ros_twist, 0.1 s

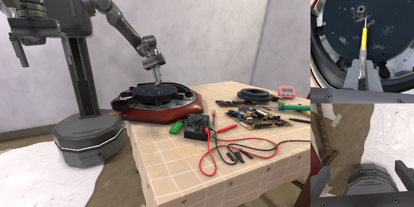R 599 26 766, 0 0 -100, 0 -100 0, 110. L 479 442 647, 51 4 -86, -52 -78 -34, 10. Camera 1150 207 795, -89 28 -36, 32 95 -3

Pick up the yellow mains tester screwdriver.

right_twist: {linear: {x: 0.000, y: 0.000, z: 0.000}, angular: {x: 0.00, y: 0.00, z: 0.00}}
right_gripper: {position: 0.110}
left_twist: {linear: {x: 0.000, y: 0.000, z: 0.000}, angular: {x: 0.00, y: 0.00, z: 0.00}}
left_gripper: {position: 0.024}
